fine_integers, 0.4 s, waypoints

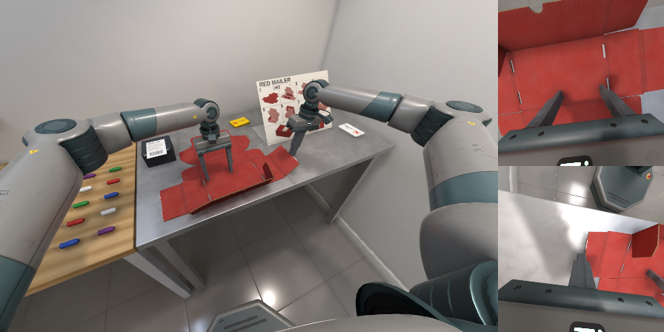R 642 -355 53, -3 17 -99, -17 97 17, 0. L 637 -28 16, -16 -3 -99, -18 98 0, 91. Base. Camera 132 -24 533, 69 -18 -70, -26 -97 0
64208,-35473,5274,2761,-31033,-2664,0,63669,-2826,1643,2617,-29655,206,9076,0,0,0

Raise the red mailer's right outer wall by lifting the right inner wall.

63414,-30187,5944,2769,-30770,-4386,17,63555,-2921,422,2567,-29567,226,9100,81,13,8
